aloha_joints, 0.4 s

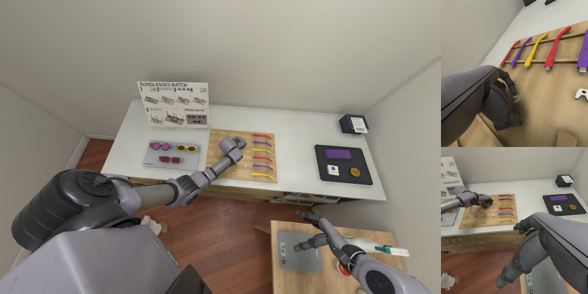R joints 9 31 117 -120 100 -158, 365 -174 1144, -43 37 -82, 90 28 -34, 96, tips 15 -12 123, 26 105 124, 5 106 125, -16 106 122, -40 102 103. L joints 17 -3 57 -6 -37 5, 565 242 831, 0 0 -100, -100 -2 0, 11, tips 16 -28 109, 22 -65 110, 5 -44 74, -11 -40 66, -27 -37 60. Torso joints 716. Base. Head 46 65. Camera 202 43 1727, 29 30 -91, 71 -70 0
[0.298, -0.055, 0.986, -0.106, -0.642, 0.082, 0.12, 0.016, -0.028, 0.109, 0.022, -0.065, 0.110, 0.005, -0.044, 0.074, -0.011, -0.040, 0.066, -0.027, -0.037, 0.060, 0.151, 0.539, 2.048, -2.091, 1.750, -2.766, 1.00, 0.015, -0.012, 0.123, 0.026, 0.105, 0.124, 0.005, 0.106, 0.125, -0.016, 0.106, 0.122, -0.040, 0.102, 0.103, 0.716, 0.000, 0.000, 0.000, 0.794, 1.137]

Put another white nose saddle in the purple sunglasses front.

[0.297, -0.056, 0.989, -0.107, -0.642, 0.083, 0.04, 0.016, -0.032, 0.109, 0.022, -0.060, 0.110, 0.005, -0.043, 0.074, -0.011, -0.040, 0.065, -0.027, -0.037, 0.059, 0.151, 0.539, 2.048, -2.091, 1.750, -2.766, 1.00, 0.015, -0.012, 0.123, 0.026, 0.105, 0.124, 0.005, 0.106, 0.125, -0.016, 0.106, 0.122, -0.040, 0.102, 0.103, 0.716, 0.000, 0.000, 0.000, 0.794, 1.137]
